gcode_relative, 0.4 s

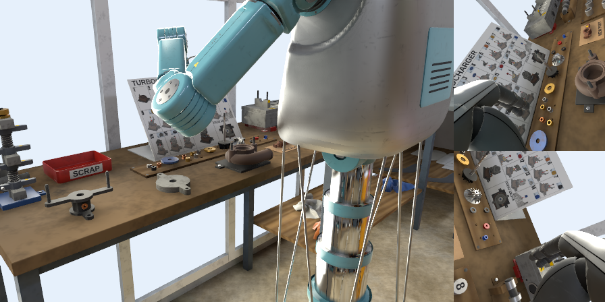R 401 -402 222, 4 -22 -97, 92 40 -5, 96, tips 15 -12 123, 21 106 124, 4 106 125. L 410 201 201, 0 0 -100, -69 72 0, 96, tips 15 12 123, 21 -106 124, 4 -106 125. Base. Camera -413 838 406, 69 -66 -30, -69 -72 0

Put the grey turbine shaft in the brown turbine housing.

T1 G91 G1 X-19.1 Y12.9 Z-28.8 A3.9 B3.0 C-1.7 S96.0
